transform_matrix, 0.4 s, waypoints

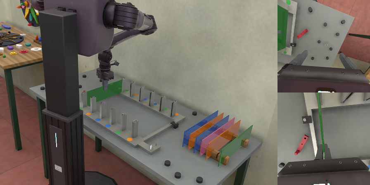R 331 63 93, 0 0 -100, -26 -97 0, 4. L 384 358 266, 0 0 -100, 3 100 0, 110. Base. Camera -1063 -899 891, 80 42 -44, 48 -87 6
right matrix: 0.966 -0.257 0.005 0.331 -0.257 -0.966 -0.001 0.063 0.005 -0.001 -1.000 0.093; gripper: 0.004
left matrix: -1.000 0.027 -0.001 0.384 0.027 1.000 0.000 0.358 0.001 0.000 -1.000 0.266; gripper: 0.110
base: 0.000 0.000 0.000

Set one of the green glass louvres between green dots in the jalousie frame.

right matrix: 0.966 -0.257 0.003 0.331 -0.257 -0.966 0.001 0.063 0.003 -0.001 -1.000 0.092; gripper: 0.022
